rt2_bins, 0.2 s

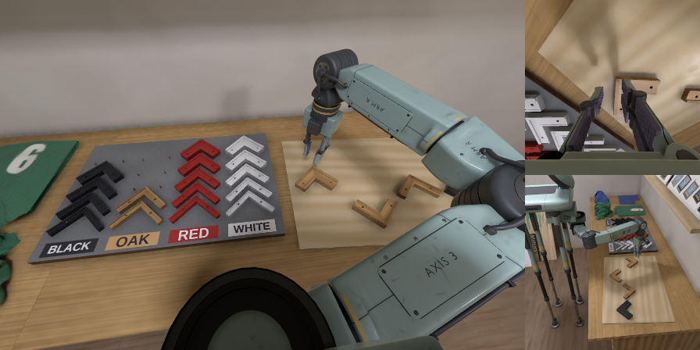R 665 -227 86, 0 1 -100, -74 -67 0, 29. Base. Head -8 50. Camera 232 -11 526, 64 -9 -77, -14 -99 0

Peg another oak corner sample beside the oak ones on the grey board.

0 109 88 128 128 127 127 192 128 128 128 128 128
